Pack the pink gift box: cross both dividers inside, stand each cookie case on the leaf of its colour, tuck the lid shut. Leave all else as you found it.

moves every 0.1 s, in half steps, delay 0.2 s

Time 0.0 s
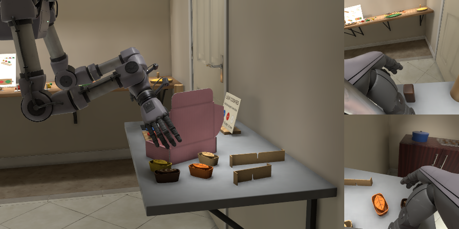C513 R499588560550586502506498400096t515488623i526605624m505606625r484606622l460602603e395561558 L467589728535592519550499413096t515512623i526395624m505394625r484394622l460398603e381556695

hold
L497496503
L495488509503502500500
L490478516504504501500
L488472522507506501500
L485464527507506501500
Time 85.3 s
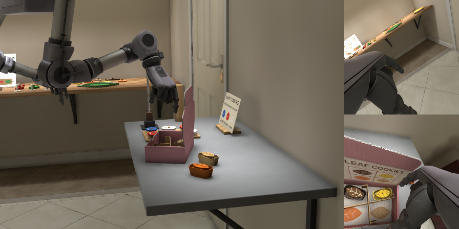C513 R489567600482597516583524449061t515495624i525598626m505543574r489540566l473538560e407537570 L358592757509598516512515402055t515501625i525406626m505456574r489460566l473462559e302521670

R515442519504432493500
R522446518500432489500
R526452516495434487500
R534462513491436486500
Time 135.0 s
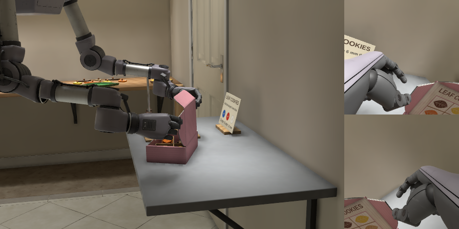C513 R499581564552537577585487449012t515527624i522565625m505543574r489540566l473538560e378538554 L518581651515537408401513490012t515473625i522435625m505457574r489460566l473462559e412536694

R500500500
hold
hold
hold
R501502499489498495500 L503494497507502490500
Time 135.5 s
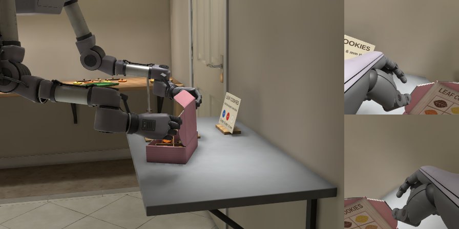C513 R499581564552537577585487449012t515527624i522565625m505543574r489540566l473538560e378538553 L518581650514537408401513490012t515473625i522435625m505457574r489460566l473462559e412536694

R504502498477494486500 L505488491516506477500
R507504496464490480500 L510480487525510465500
R510504493453488474500 L514476486532514458500
R510506493446484473500 L519476485537518452500
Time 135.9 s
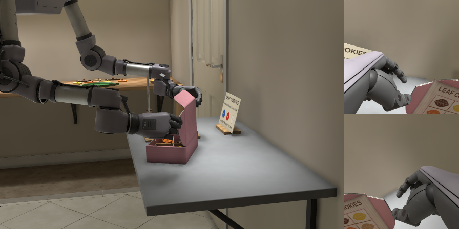C513 R500582564552544573585473455012t515527624i522565625m505543574r489540566l473538560e380538552 L519579649517544412404528495012t515473625i522435625m505457574r489460566l473462559e413536694

R510506493443480473500 L522480485538520451500
R513508493441478474500 L528486488540522452500
R513508493443476476500 L530494492541524454500
R511508494444476480500 L527504498541526457500
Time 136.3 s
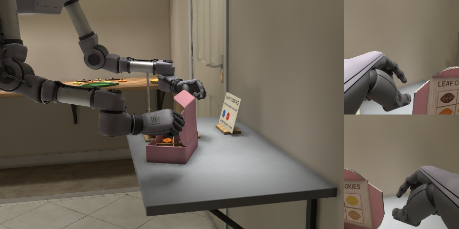C513 R502584562554561559581444484012t515527624i522565625m505543574r489540566l473538560e384537548 L524575646524560424420557520012t515473625i522435625m505457574r489460566l473462559e419534693

R508508494443474482500 L524512504543528458500
R510508496444472483500 L519520507544528459500
R510510496444470486500 L514524508546530461500
R511510497445470489500 L510526507547532465500
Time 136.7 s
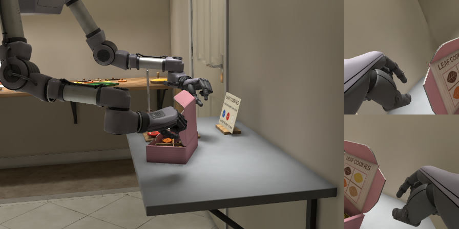C513 R504586560554574541571434524012t515527624i522565625m505543574r489540566l473538560e389536547 L529578647531573439447567553012t515473625i522435625m505457574r489460566l473462559e429529692

R510512496443468490500 L507526510547532468500
R510510496443466493500 L504528510549534469500
R508512497446468496500 L504528510547534473500
R510512498445468497500 L503528508549536475500
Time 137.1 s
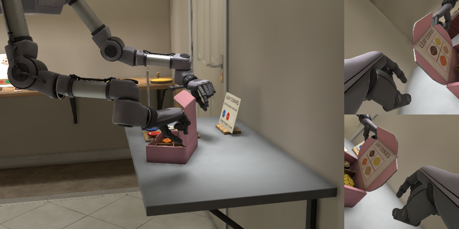C513 R506589558552583521556448564012t515527624i522565625m505543574r489540566l473538560e395535549 L531584650539582458479552583012t515473625i522435625m505457574r489460566l473462559e436526689

R508514500443466501500 L500528508550536476500
R507514498446466504500 L497526509548534479500
R504514498451468505500 L496524507543530483500
R504510498462476505500 L497520506536524488500
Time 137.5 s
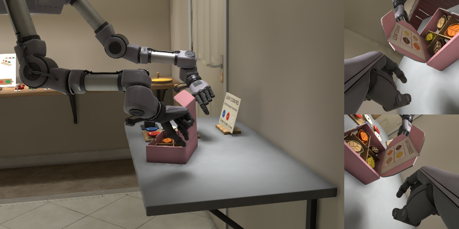C513 R508592557550586500536479591012t515527624i522565625m505543574r489540566l473538560e402535555 L532590652545586477509521597012t515473625i522435625m505457574r489460566l473462559e441523684

R504506501473484505500 L497516503530518492500
R500504500486492503500 L499508504517510497500
hold
R500502500 L500500500
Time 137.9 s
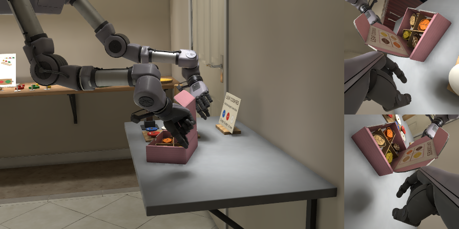C513 R508593556549587488524500597012t515527624i522565625m505543574r489540566l473538560e406534559 L531593654549587488524500597012t515473625i522435625m505457574r489460566l473462559e442522679

R500500500500500500500
hold
hold
R502502510 L495500485
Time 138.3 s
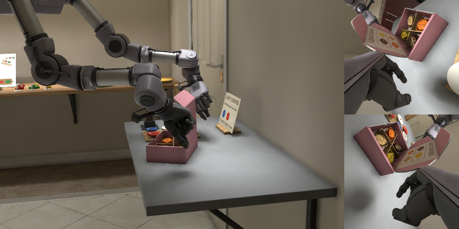C513 R508593556549587488524500597012t515527624i522565625m505543574r489540566l473538560e406534559 L531593654548587488524500597012t515473625i522435625m505457574r489460566l473462559e442522679

R502502518 L491500472
R496500521 L484500473
R486500520 L480500483
R481502520 L476502488
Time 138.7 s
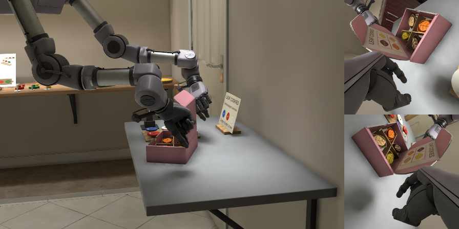C513 R508593559549587488524500597012t515527624i522565625m505543574r489540566l473538560e406534562 L530593650548587488524500597012t515473625i522435625m505457574r489460566l473462559e439524677

R482502522 L476502488
R484502523i500502501 L477502486
R486502526 L478500485i500499501
R489502529 L480500481
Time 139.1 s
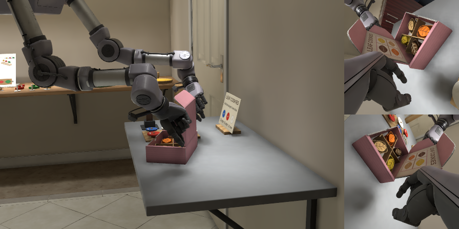C513 R505594563549587488524500597011t515527624i522564625m505543574r489540566l473538560e402536565 L525593648548587488524500597012t515473625i522435625m505457574r489460566l473462559e434527676

R492500528 L483502478i500498501
R496500527i500502500 L487502479
R499500530 L488502478i500499500
R501502528 L490500476
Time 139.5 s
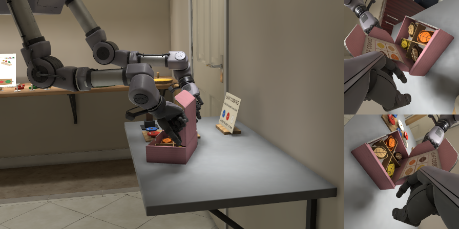C513 R503594568549587488523500597012t515527624i522565626m505543574r489540566l473538560e400537569 L521594644548587488524500597013t515473625i522434626m505457574r489460566l473462559e429530673

R502500527 L492500476i500499499
R502500518 L495500482
hold
R501500490i500501500 L504500507
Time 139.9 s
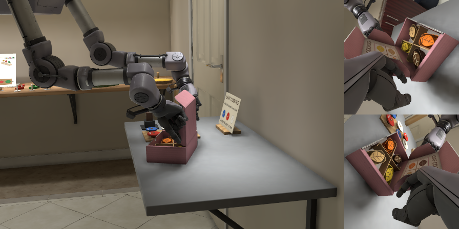C513 R503594573549587488524500597012t515527624i522566626m505543574r489540566l473538560e400536573 L519594640548587488524500597012t515473625i522435625m505457574r489460566l473462559e428530670

R501500473 L513500524
R502500458 L521500539
R500500450 L524498545
R499498446 L524498548
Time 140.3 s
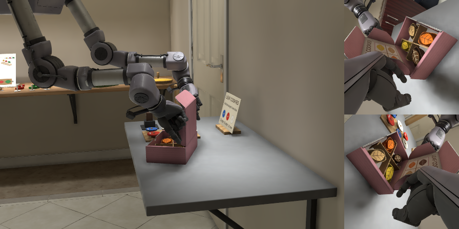C513 R503594569549587488524500597012t515527624i522566626m505543574r489540566l473538560e400536569 L522594644548587488524500597013t515473625i522434625m505457574r489460566l473462559e430529673

R496498449i500499500 L519500546i500501500
R498500468 L513500529
hold
hold
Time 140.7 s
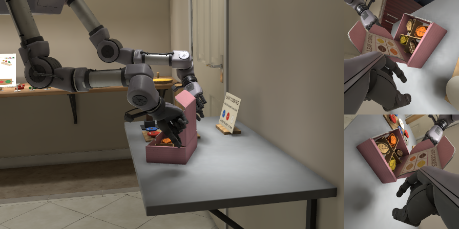C513 R503594559549587488524500597012t515527624i522566626m505543574r489540566l473538560e400536561 L526593652548587488524500597013t515473625i522434625m505457574r489460566l473462559e435527679

hold
R499486501507508493500t500496500i500504500 L499488501490492496500t500504500i500496500
R499470501517518483500t500492500i501507500 L496474499477482492500t500508500i501493500
R492456503528528474500t500489500i501510500 L489460495463474490500t500511500i501490500
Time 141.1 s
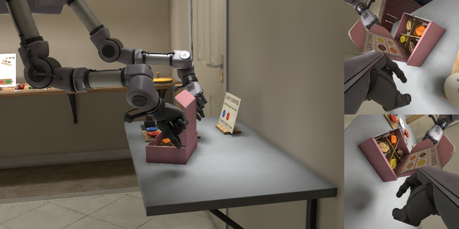C513 R503592559550586489526498597013t515527624i522566626m505543574r489540566l473538560e399536561 L526592652550586487522502598013t515473625i522434625m505457574r489460566l473462559e433528679

R493444507535532467500t500489500i501511500 L487450488453468486500t500511500i501489501
R496438513542534462500t500489500i501511500 L485444483446464487500t500511500i501489501
R496438518546534464500t500490500i501510500 L484446479442464489500t500510500i501490500
R496440527549532464500 L482448475439466489500
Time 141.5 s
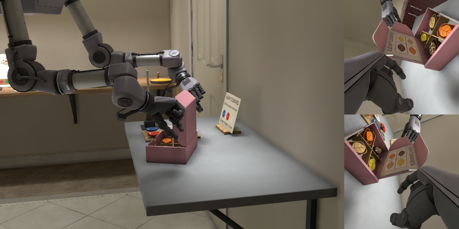C513 R502581561566575495542468585032t515514624i523579626m505543574r489540566l473538560e385539559 L524582650560575474502531595033t515486625i523421626m505457574r489460566l473462559e419534686

R498444537551530463500 L478450471438468490500
R497462541546526469500 L479460469445474494500
R498478542542520474500 L482470469452480495500
R500490541538516478500 L484478471456484497500
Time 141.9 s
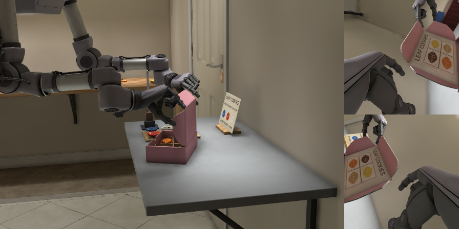C513 R502570568582558502546433558042t515507624i524585626m505543574r489540566l473538560e374539561 L520572644571558461485567573042t515493625i524414626m505457574r489460566l473462559e407538689

R499504533532512481500 L485494475462488497500
R498512520522508485500 L490504482473492496500
R500506506513504493500 L496504490486496498500
hold
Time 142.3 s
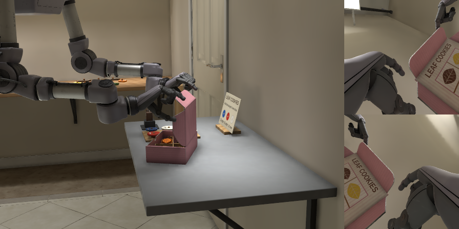C513 R502570575589545505541416537042t515507624i524585626m505543574r489540566l473538560e374539561 L517569638577545455481584551042t515493625i524414626m505457574r489460566l473462559e404538688

hold
hold
R503500511500502500500 L497500492
R505500524 L497500483501504501500
R503500528499492501500 L492500479503510503500
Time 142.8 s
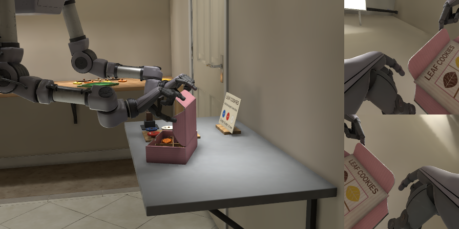C513 R502570575589545506540415535042t515507624i524585626m505543574r489540566l473538560e374539561 L517569638577544454481585549042t515493625i524414626m505457574r489460566l473462559e404538688

R501498525499482504500 L491500480504518504500
R501498523499476507500 L490500479506522506500
R501500525497474509500 L491500480506526506500
R502500524496472510500 L491500480506528506500
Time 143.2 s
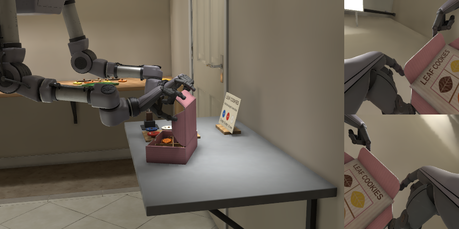C513 R502570581588546512539416539043t514507624i524585626m505543574r489540566l473538560e376540564 L515570633572547448484583553043t515493625i524414626m505457574r489460566l473462559e405538686

R503502523496470510500 L492500479507530507500t501499500
R503502520497470509500t502501501 L494500480507530507500
R500504517496470507500t502502501 L493502482506530506500t502498500
R489506514497468503500 L484506493504532501500
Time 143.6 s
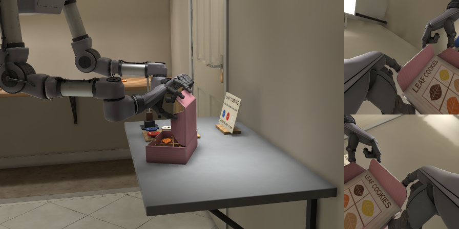C513 R503570586580552528535420549043t514506624i524585626m505543574r489540566l473538560e380539564 L513570629558552438492580560044t514494624i524414626m505457574r489460566l473462559e411537685

R478510509499468499500t502501500i500499500 L476510502501532499500t502497500
R470514508498468496500t502506500i500493500m500500499r500500499l500500499 L470514508500532494500i500504500
R470514508496470493500t502507500i500492500m500500498r500500498l500500498 L470514508500530492500t501493500i499508500m500500498r500500498l500500498
R469516509493472490500m500500497r500500497l500500497 L468516508501528490500m500500497r500500497
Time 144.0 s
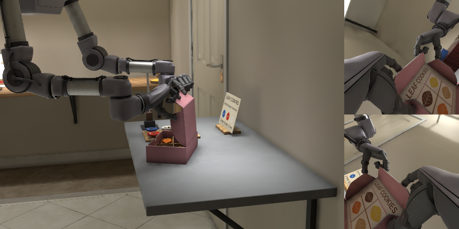C513 R499571589572554544524422557043t514506625i524586626m505543574r489540566l473538560e385539559 L509571628543555428505578562043t514494624i524414626m505457574r489460566l473462559e419534687

R469518509490476490500t501507500i499494500m500500497r500500497 L468518505504524487500t501492500i499507500l500500497
R468522508490478490500t501508500m500500497r500500497l500500498 L468522505505522486500t502494500i500503500m500500497r500500497
R468524508488478489500i500495500m500500497l500501498 L468524505504522484500t502496500i500501500m500500497r500500497l500500498
R470524508488480489500m500500497r500501498 L469524506504520484500t501498500i500499500r500499498l500499499
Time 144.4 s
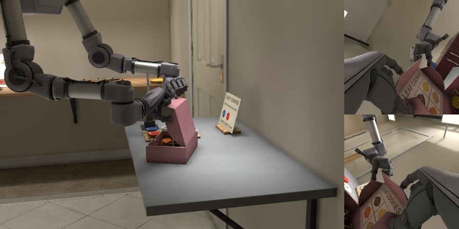C513 R493575591566553553508425565038t514509624i523580626m505543570r489540562l473538557e387538556 L502574629533553422524575561037t514491624i523421626m505457571r489460563l473462557e423533688

R473524508490482488500t501504500i500498500m500501498r500501498l500501498 L472526506505518483500t501499500
R478524506497486492500t501503500i500499500m500501500r500501499l500500499 L475524503504514484500t501500500i500499500m500500501r500500501l500500501
R484518502504492496500t501501500i500500499m500500501r500500501l500500501 L479520502504510487500m500500502r500500502
R491510497516496504500m500500502r500499502 L486516500501508490500i500499500l500500502
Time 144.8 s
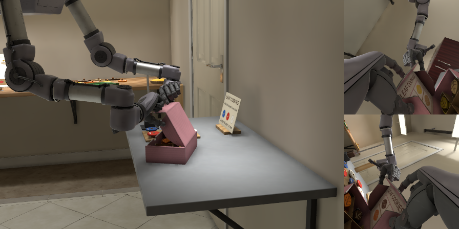C513 R487580593563552558492430571036t514511625i523579626m505544567r488541560l473539554e389538555 L496580631529552420541569560037t514490624i523420626m505457569r488459561l473462555e425532688

R497506494526500508500t501500500i500501500m500500503r500499503l500500502 L489514500501506493500m500500502r500500502
R501502493531502511500i500503500m500500506r500499505l500499504 L493510499500504494500t501499501
R501502493530504512500t501497500i500506500 L493510499500504494500m500500502l500500501
R503504494523508516500 L493512499501504493500
